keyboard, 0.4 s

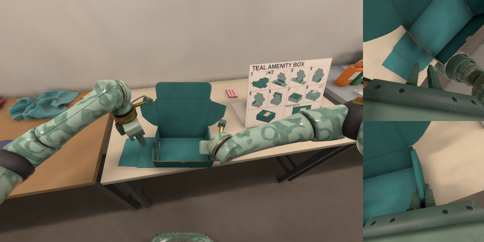R 119 514 299, 0 87 50, 100 1 -1, 9. L -147 435 284, 18 98 -7, 50 -15 -85, 21. Base. Head 0 49. Camera 1334, 0 75 66, 100 0 0

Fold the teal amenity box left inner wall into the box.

R> d22 w28 j4 x2 L> a48 r1 w3 k6 q27 l8 x15
